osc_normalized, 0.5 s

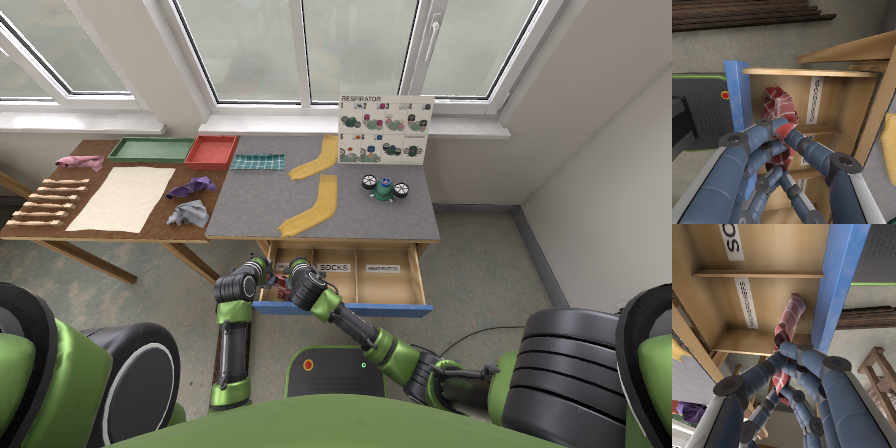R 385 153 810, 13 36 -92, -99 -5 -16, 0, tips 0 -5 146, 12 4 147, -12 4 148. L 388 226 814, 16 -7 -99, 98 -7 16, 0, tips 0 8 144, 12 -4 147, -12 -2 145. Base. Head 0 57. Camera 101 1 1601, 54 0 -84, 0 -100 0

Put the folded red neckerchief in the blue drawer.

[0.194, -0.003, -0.170, 0.007, -0.060, 0.002, 1.00, 0.000, 0.000, 0.000, 0.000, 0.000, 0.000, 0.000, 0.000, 0.000, 0.198, -0.005, -0.171, 0.000, -0.060, -0.002, 1.00, 0.000, 0.000, 0.000, 0.000, 0.000, 0.000, 0.000, 0.000, 0.000, 0.000, 0.000, 0.000, 0.000, 0.000]
